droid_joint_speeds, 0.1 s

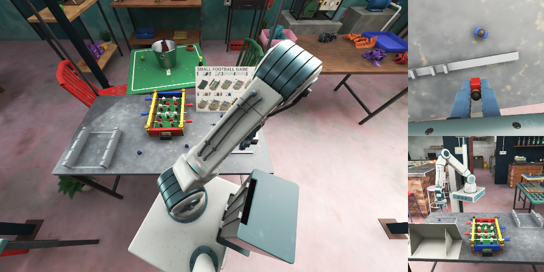R joints 127 39 18 126 -37 20 -6, -86 -373 92, 0 -1 -100, -95 -31 1, 13. Torso joints 592. Base. Head -67 56. Camera -49 85 811, 22 -51 -83, -92 -39 0

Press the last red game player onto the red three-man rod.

[-0.25, -0.34, 0.52, 0.05, 0.16, 0.40, -0.21, 0.94, -0.001, 0.000, 0.000, 0.00, 0.00, 0.00]
